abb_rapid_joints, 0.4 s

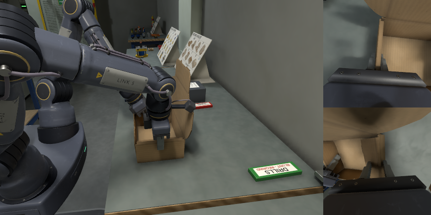R joints 8 31 26 97 -20 57 24, 467 -107 70, 0 28 -96, 3 -96 -28, 34. L joints -22 27 -1 124 -83 27 94, 460 114 21, 51 2 -86, 4 -100 1, 10. Torso joints 450. Base. Camera 432 -674 462, 7 90 -43, 99 -10 -3
T_ROB_R: MoveAbsJ [8.4,30.9,25.9,97.2,-20.0,57.2,23.8], vmax, fine, tool0;
T_ROB_R: g_MoveTo 34.0;
T_ROB_L: MoveAbsJ [-21.5,27.5,-1.5,124.0,-83.2,27.5,93.6], vmax, fine, tool0;
T_ROB_L: g_MoveTo 9.8;
Set_torso [450.2];
Set_base [0.0,0.0,0.0];

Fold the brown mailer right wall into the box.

T_ROB_R: MoveAbsJ [-4.3,31.3,18.1,103.3,-39.3,50.4,42.7], vmax, fine, tool0;
T_ROB_R: g_MoveTo 13.5;
T_ROB_L: MoveAbsJ [-22.4,29.2,-3.2,125.2,-90.6,26.7,101.2], vmax, fine, tool0;
T_ROB_L: g_MoveTo 8.4;
Set_torso [448.2];
